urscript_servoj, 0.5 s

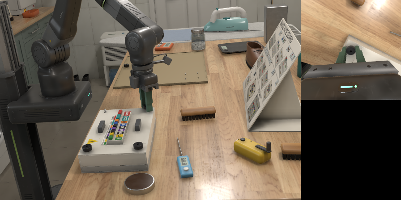R joints 32 44 80 0 56 -64, 480 -338 935, 0 0 -100, 53 -85 0, 26. Torso joints 481. Base. Camera 652 -1546 1460, -12 92 -38, 99 9 -10
servoj([0.5531, 0.7748, 1.3943, -0.0043, 0.9748, -1.1117])
rq_move(196)
set_torso([0.481])
set_base([0.000, 0.000, 0.0000])

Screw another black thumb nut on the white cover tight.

servoj([0.5527, 0.7746, 1.3939, -0.0015, 0.9709, -0.0647])
rq_move(209)
set_base([0.000, 0.000, 0.0003])
